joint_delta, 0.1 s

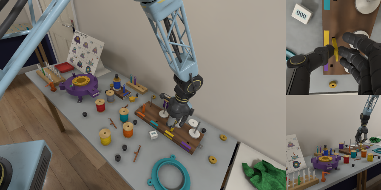R joints 64 39 -8 107 15 31 -29, 292 -616 98, 6 -5 -100, 60 -80 8, 3, tips 0 -9 174, 30 26 178, 0 17 176, -30 26 178. Torso joints 513. Base. Camera -113 -321 645, 75 -22 -63, -22 -97 8

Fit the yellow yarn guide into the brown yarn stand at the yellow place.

R500504502501501495499497t500508497i500501501m500487495r500500500 B500500500
